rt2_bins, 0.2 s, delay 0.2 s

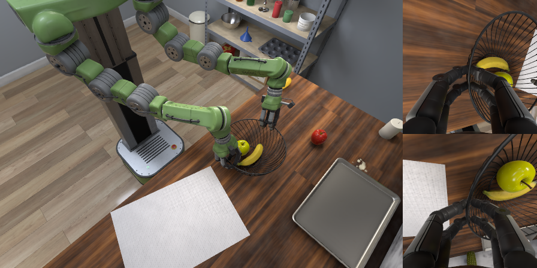R 734 33 99, 28 8 -96, 15 98 12, 1, tips 19 -8 147, 18 9 147, -18 9 147, -18 -6 147. L 733 289 99, 30 -33 -89, 7 -93 37, 0, tips 18 3 146, 18 -4 146, -18 -7 146, -18 7 146. Camera 956 -330 922, -41 38 -83, 69 72 -1

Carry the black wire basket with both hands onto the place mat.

0 127 127 141 128 128 128 255 128 132 126 128 121 125 128 124 125 128 134 125 128 127 142 128 128 128 255 128 127 128 128 129 128 128 130 128 128 126 128
